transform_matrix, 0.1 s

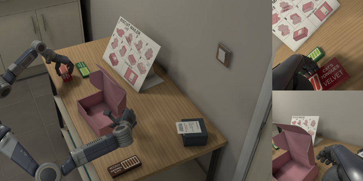R 604 -215 1022, -17 69 -70, 90 40 18, 72, tips 15 3 124, 21 91 125, 4 90 125, -13 91 122, -28 92 108. L 532 419 868, 1 1 -100, -100 7 -1, 50, tips 16 -13 124, 21 -79 125, 4 -79 125, -12 -79 121, -27 -75 109. Base. Camera 216 -1198 2092, 33 68 -65, 90 -44 0
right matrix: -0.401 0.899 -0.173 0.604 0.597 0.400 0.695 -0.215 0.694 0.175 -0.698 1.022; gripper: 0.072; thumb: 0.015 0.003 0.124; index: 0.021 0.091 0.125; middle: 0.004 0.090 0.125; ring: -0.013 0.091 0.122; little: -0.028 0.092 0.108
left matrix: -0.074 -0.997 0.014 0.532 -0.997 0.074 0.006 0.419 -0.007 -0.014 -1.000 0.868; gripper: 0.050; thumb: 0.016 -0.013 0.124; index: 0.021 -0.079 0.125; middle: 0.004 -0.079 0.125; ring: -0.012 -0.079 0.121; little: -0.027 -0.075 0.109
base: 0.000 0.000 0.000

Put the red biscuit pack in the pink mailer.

right matrix: -0.401 0.899 -0.173 0.604 0.597 0.400 0.695 -0.216 0.694 0.176 -0.698 1.021; index: 0.021 0.090 0.125
left matrix: -0.043 -0.999 0.027 0.526 -0.999 0.044 0.013 0.359 -0.014 -0.026 -1.000 0.889; gripper: 0.036; thumb: 0.016 -0.032 0.121; index: 0.021 -0.068 0.123; middle: 0.005 -0.072 0.124; ring: -0.012 -0.076 0.121
